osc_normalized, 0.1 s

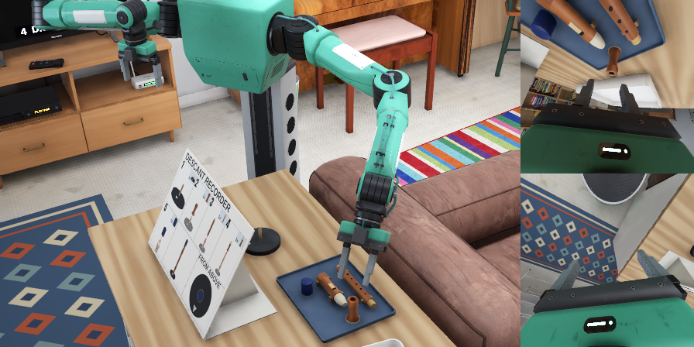R 404 -128 324, 0 0 -100, 0 100 0, 110. L 741 704 112, 66 2 -76, -6 100 -2, 49. Base. Camera 1870 1170 1180, -72 -44 -54, -49 87 -6

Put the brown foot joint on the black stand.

[0.000, 0.000, 0.000, 0.000, 0.000, 0.000, -1.00, -0.010, 0.017, -0.026, 0.011, -0.012, -0.075, 0.11, 0.000, 0.000, 0.000]
